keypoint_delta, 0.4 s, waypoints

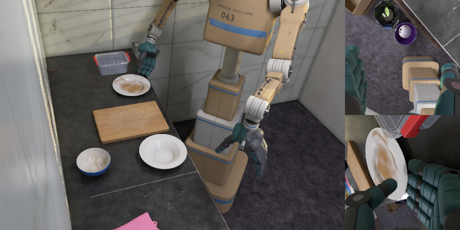R -110 1143 1788, -26 71 -65, 27 70 66, 20, tips 0 -25 180, 43 21 183, 14 21 183, -14 21 183, -43 21 183. L 366 1000 947, 0 100 0, -91 0 42, 156, tips 0 97 180, 43 -93 183, 14 -93 183, -14 -93 183, -43 -93 183. Camera 2018, 5 64 77, 100 -8 0

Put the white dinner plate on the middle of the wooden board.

R499524497502504504499497498t500500500i500500500m500500500r500500500l500500500 L500500500500500500500500500
